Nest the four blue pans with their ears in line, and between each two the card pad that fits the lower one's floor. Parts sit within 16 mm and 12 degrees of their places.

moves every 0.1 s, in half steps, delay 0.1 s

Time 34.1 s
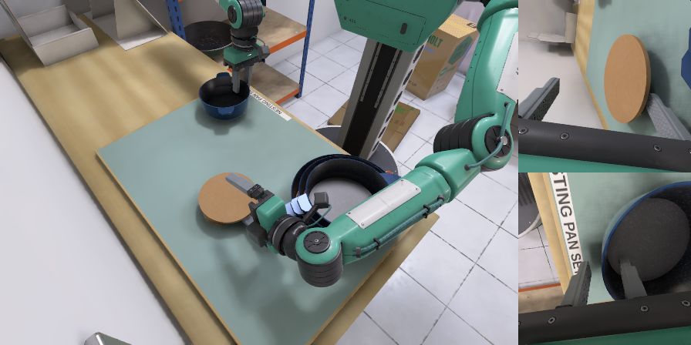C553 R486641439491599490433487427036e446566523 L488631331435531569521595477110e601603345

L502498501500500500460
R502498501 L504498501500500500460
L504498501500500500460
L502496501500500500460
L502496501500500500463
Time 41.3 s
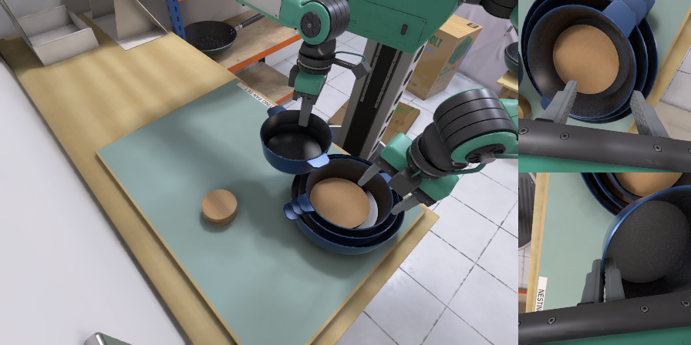C553 R525617372496599488471488405004e465554447 L560615322482597516572524435068e662574330

R507496478496466501500 L553442456500500498540
R507498478498464500500 L539456467500500498540
R506498476498464500500 L520474483500500500540
R506496476498466500500 L507490494500500500521
R507496478498466500500
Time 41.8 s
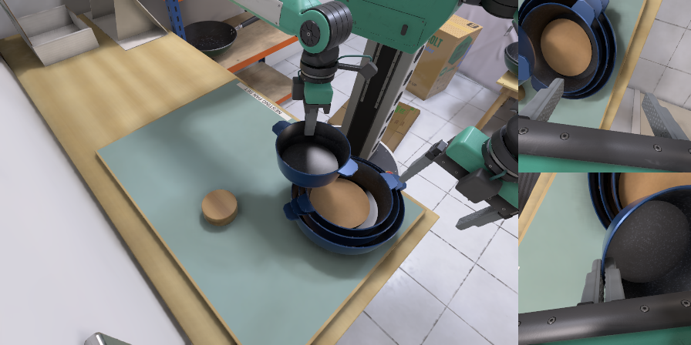C553 R527617365500599487505487401004e468556443 L570603312482597516572525435110e667569331

R507496478498466500500
R507496478498466500500
R507496478498464500500
R507496478498464499500
R507496478498466499500
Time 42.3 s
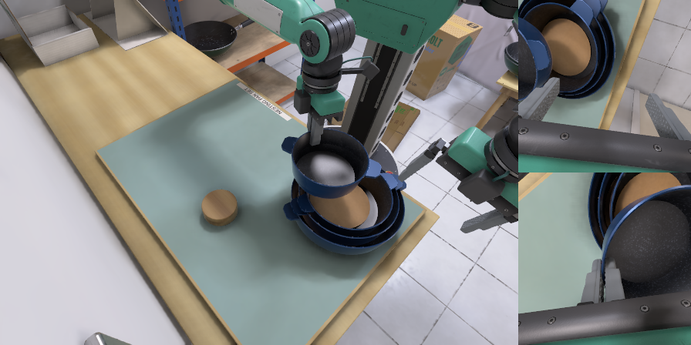C553 R529617358504599488538488409004e472558439 L571603312482597516572524435110e667569331

R507496478498466500500
R507496478498466500500 L501496504
R507496478498466500500
R507496478498464499500
R507496478498464499500
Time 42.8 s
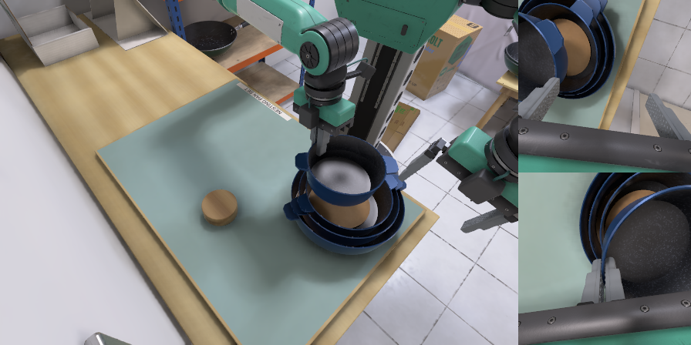C553 R531617351508599491567488427004e476559434 L571603312482597516572524435110e667569331

R505498478498466500500
R506496482498472500500
R505496488500480498500
R503496495500488498500
hold
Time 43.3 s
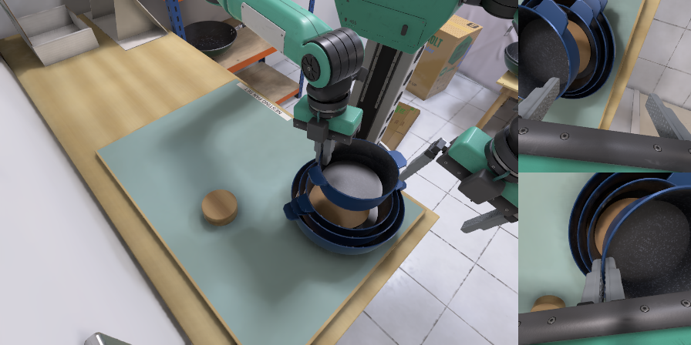C553 R533617345511599494584488447004e481560430 L571603312482597516572524435110e667569331

hold
hold
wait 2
R499496504
R498496507500498498500
hold
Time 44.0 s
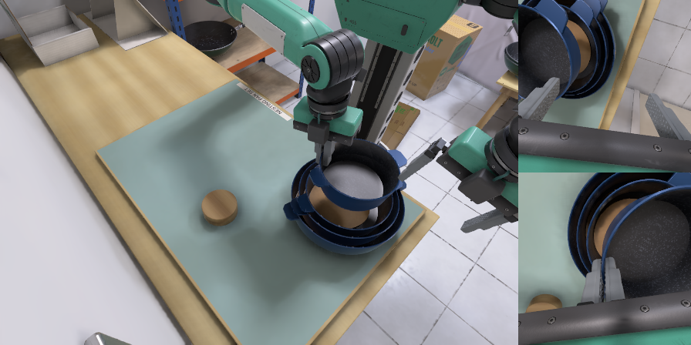C553 R532617345511599494584488448004e480560430 L571603312482597516572524435110e667569331

hold
hold
R502510500
R503526495
R503544497
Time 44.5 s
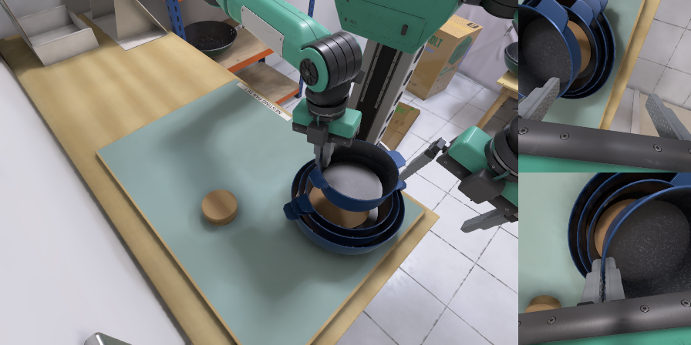C553 R532620345511599494585488448004e481562430 L571603312482597516572524435110e667569331

R502554500
R500552502
R499540502
R501526504
R501516504500500500510
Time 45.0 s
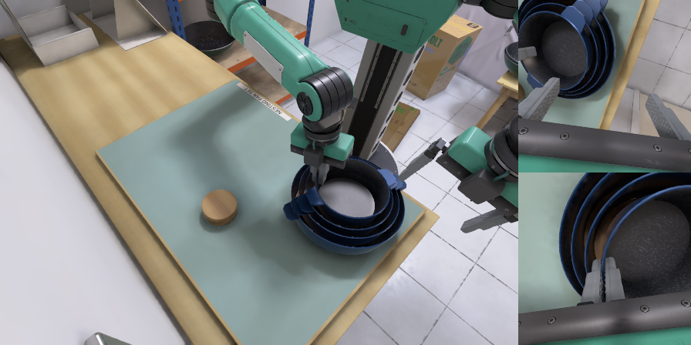C553 R533633345511599494585487448004e482569429 L571603312482597516572524435110e667569331

R501506504500500500506
R500500502498500500500
hold
R499496504
R497480505
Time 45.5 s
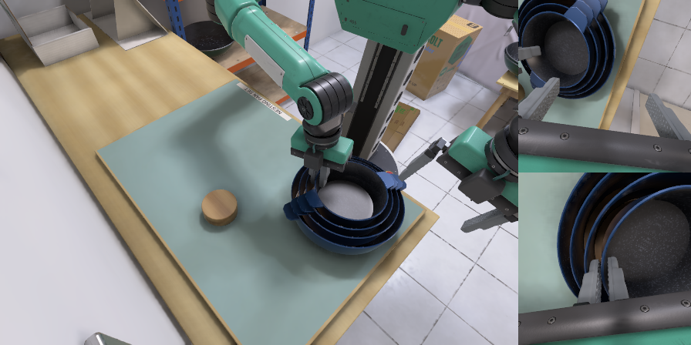C553 R533634345510599493585488448010e482570429 L571603312482597516572524435110e667569331

R495460505
R494440508
R486426512
R467426523
R445436536
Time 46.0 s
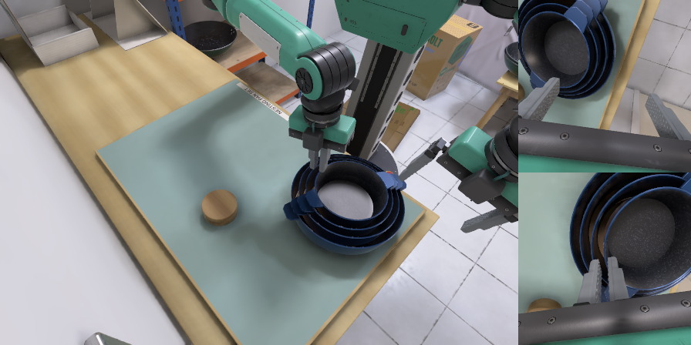C553 R529619347510599493585488448010e477561433 L571603312482597516572524435110e667569331

R433442544
R429446547500500500540
R431450546500500500540
R436454543502500500540
R449466535502500500540e474478537
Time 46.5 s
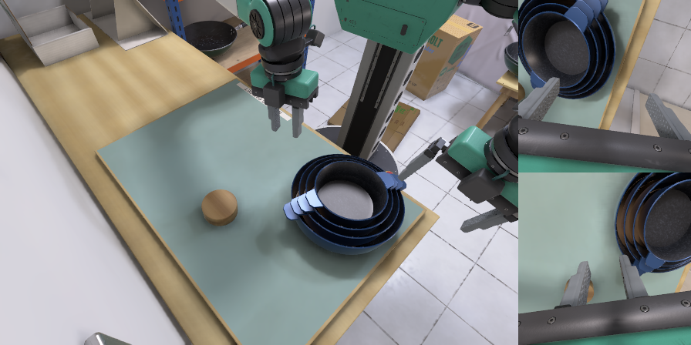C553 R510605359510599493584488448056e465555447 L571603312482597516572524435110e667569331

R467476523500500500540e485486522
R484486512500500500534
hold
hold
hold
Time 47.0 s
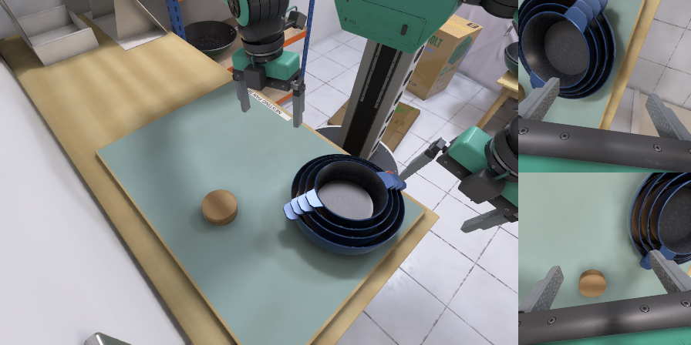C553 R505602361511599494584488448110e462553450 L571603312482597516572524435110e667569331

hold
hold
hold
hold
hold
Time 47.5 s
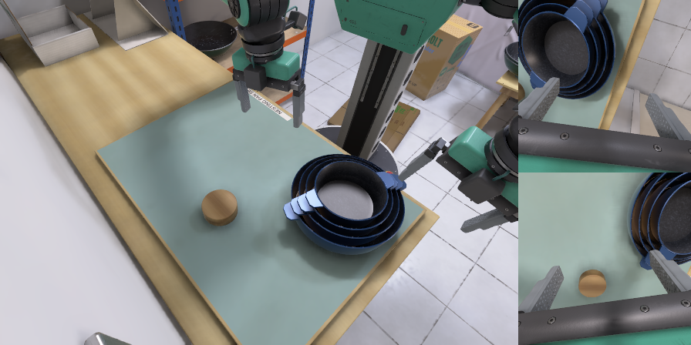C553 R505602361511599494584488448110e463553450 L571603312482597516572524435110e667569331

hold
hold
hold
hold
hold
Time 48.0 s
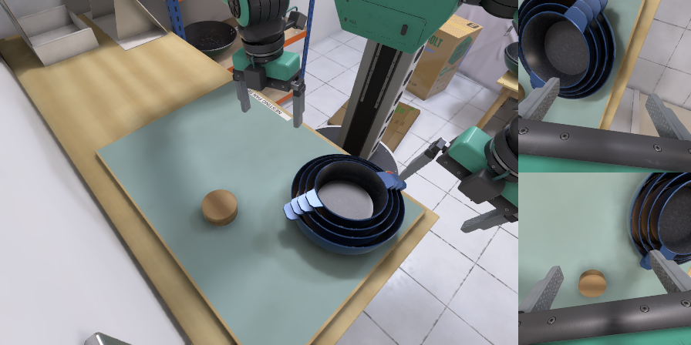C553 R505602361511599494584488448110e463553450 L571603312482597516572524435110e667569331

done
